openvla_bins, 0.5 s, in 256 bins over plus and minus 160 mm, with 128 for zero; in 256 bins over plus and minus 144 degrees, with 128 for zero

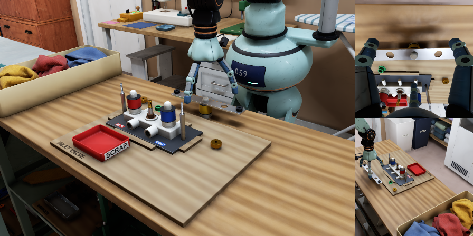R 80 -82 906, 4 89 46, 34 42 -84, 142, tips 0 -82 147, 71 41 146, -71 41 147. Base. Camera 436, -4 -88 -46

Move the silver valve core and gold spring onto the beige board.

121 121 119 128 128 128 205 128 142 128 114 120 128 142 120 128 128 128 128
